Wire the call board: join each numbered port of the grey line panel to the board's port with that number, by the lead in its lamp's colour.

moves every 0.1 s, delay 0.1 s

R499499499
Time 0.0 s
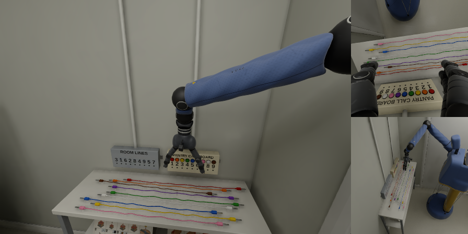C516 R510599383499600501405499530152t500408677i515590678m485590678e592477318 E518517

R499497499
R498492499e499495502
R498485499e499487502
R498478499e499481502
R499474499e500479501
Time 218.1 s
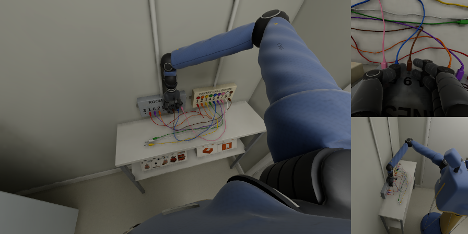C547 R495660418504600506404505473015t500480675i515518677m485518677e586529390 E478548

R514492475504502500500t500500501i500502501e519497494
R518497471505502500500m500499500e524500493
R518502473505502500500
R513510485
R506514497i500501500
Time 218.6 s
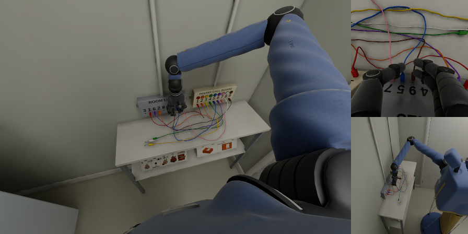C547 R502658407503599513403506476018t500479677i515519678m485520678e595527387 E478548

R500509506
R497501509m500501500
R497498510
R497496512
R496495514m500501501
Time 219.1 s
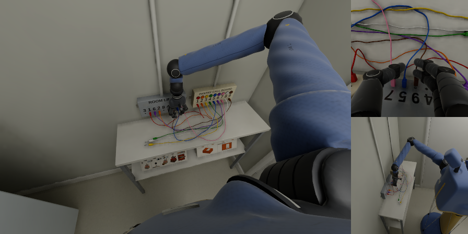C547 R504662408504599512403507475019t500479677i515520678m485520678e595530388 E478548

R494496516
R494498514e497498501
R495497513
R495497514
hold
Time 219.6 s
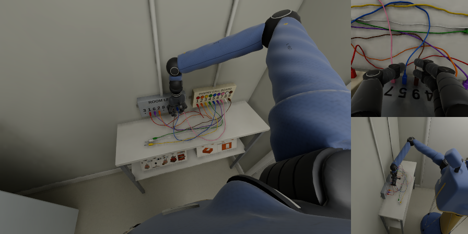C547 R503661412504599511404507474019t500479677i515520678m485520678e593529389 E478548

hold
R495496503t500498500i500501500m500502501
R494494491503503501500
R491492475502501501500i500501500m500503501
R487489463500497501500m500504501e497494500
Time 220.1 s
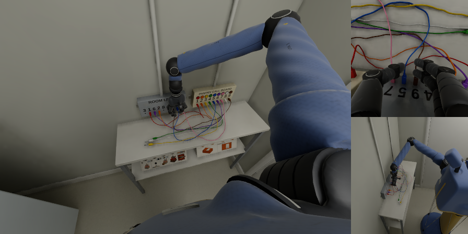C547 R502661411504599512404507474020t500477677i515521678m485519678e593529388 E478548

R478491458497487501500m500502500
R469494462494477501500
R464498466492473502500
R462499469492472502500m500499500e475502507
R461499470492472502500e471499507
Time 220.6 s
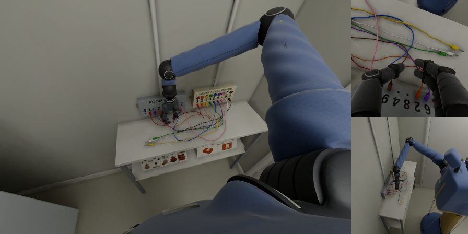C547 R490658392499600506415502448022t500477677i515521678m485522678e587528390 E478548

R461498469491471502500e469501507
R461498468491472502500e466502506
R461498468492472502500e464502506
R462500469492472502500e461503505
R463502470491472502500e461505505
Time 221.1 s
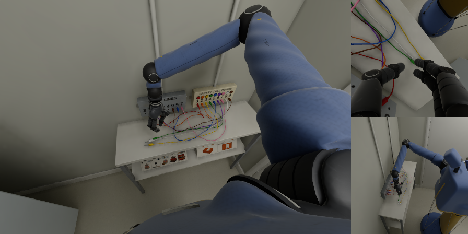C547 R470658376497599490452490413022t500477677i515521678m485521678e568526393 E478548

R467509473491472502500e460509504
R471516477492472502500e460512503
R476524481492472502500e460515502
R481530484492473502500e462519501
R487529489494478502500e469517500
